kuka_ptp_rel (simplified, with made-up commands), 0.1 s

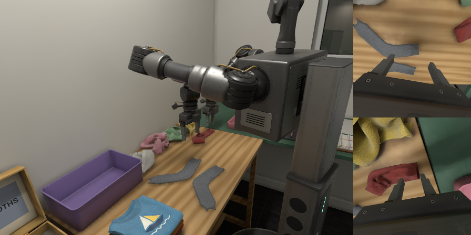R joints 95 20 -127 88 -51 8 -25, 553 -189 61, -1 8 -100, 7 -99 -8, 43. L joints 104 20 -114 130 -67 -2 20, 390 152 162, 0 0 -100, 6 -100 0, 90. Torso joints 757. Base. Camera -331 881 662, 69 -62 -37, -68 -74 -4

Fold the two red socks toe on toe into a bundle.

R: PTP_REL {A1 -1.60, A2 0.36, A3 1.71, A4 -1.04, A5 -1.18, A6 -0.88, A7 -1.32}
R: GRIP(40.8)
L: PTP_REL {A1 0.14, A2 -0.03, A3 0.08, A4 0.04, A5 -0.03, A6 0.17, A7 0.09}
SET_torso({t1 -1.0})
